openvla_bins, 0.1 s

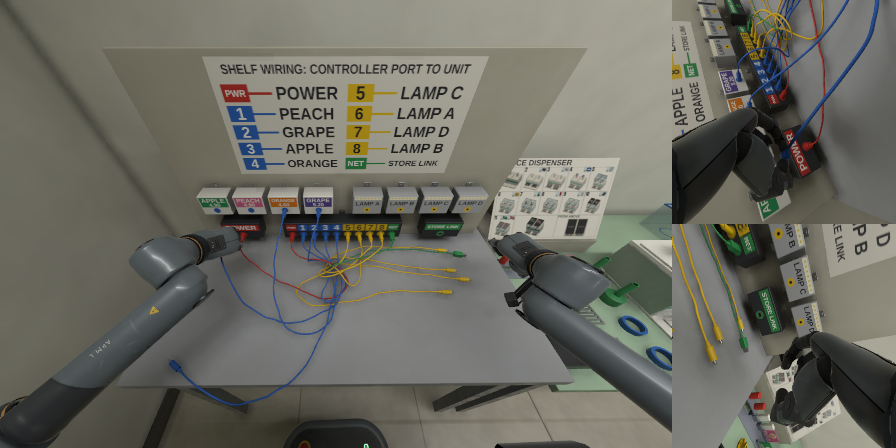R 459 95 591, 52 39 76, -24 -79 56, 16, tips 17 24 108, 26 69 109, 6 43 74, -13 40 66. L -312 52 609, -52 -3 85, -83 23 -51, 0, tips 16 -33 107, 25 -56 109, 6 -45 63, -14 -43 57. Base. Camera 622, 0 -71 -70

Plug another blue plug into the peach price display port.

128 128 128 128 128 128 41 128 128 128 128 128 128 128 128 128 128 128 128 137 120 131 127 145 136 0 128 128 128 128 128 128 128 128 128 128 128 128 128 128 128
